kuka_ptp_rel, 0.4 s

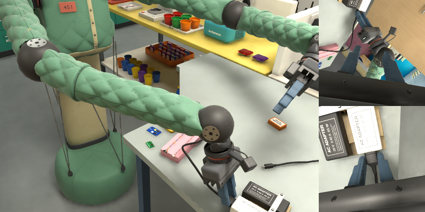R joints 83 3 -91 44 -101 66 -159, 1083 92 38, 31 11 -94, 37 -93 1, 23. L joints 77 39 -65 61 125 -70 47, 1034 268 231, 17 -83 -52, 48 -39 79, 44. Torso joints 695. Camera 1412 -287 639, -72 39 -57, 48 88 0

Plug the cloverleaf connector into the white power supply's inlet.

R: PTP_REL {A1 0.28, A2 1.49, A3 -0.29, A4 3.04, A5 -0.44, A6 0.18, A7 1.75}
R: GRIP(0.1)
L: PTP_REL {A1 0.03, A2 0.30, A3 0.02, A4 0.69, A5 -0.06, A6 0.18, A7 0.31}
